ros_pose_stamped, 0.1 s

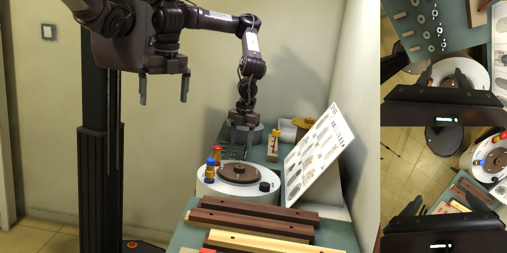R 323 -280 1158, 0 -1 -100, 58 82 -1, 110. L 419 158 918, 0 0 -100, 99 -12 0, 57. Base. Camera 833 -1193 1430, -40 86 -31, 90 44 6
right_pose: {position: {x: 0.3228, y: -0.2799, z: 1.1578}, orientation: {x: 0.303, y: 0.953, z: -0.004, w: 0.002}}
right_gripper: {position: 0.1100}
left_pose: {position: {x: 0.4186, y: 0.1578, z: 0.9179}, orientation: {x: -0.747, y: -0.664, z: 0.000, w: 0.002}}
left_gripper: {position: 0.0574}
base: {forward: 0.0000, left: 0.0000, turn_left: 0.000}

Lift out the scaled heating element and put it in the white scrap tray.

right_pose: {position: {x: 0.3230, y: -0.2799, z: 1.1579}, orientation: {x: 0.303, y: 0.953, z: -0.003, w: 0.001}}
left_pose: {position: {x: 0.4348, y: 0.1121, z: 0.9212}, orientation: {x: -0.794, y: -0.607, z: 0.002, w: -0.001}}
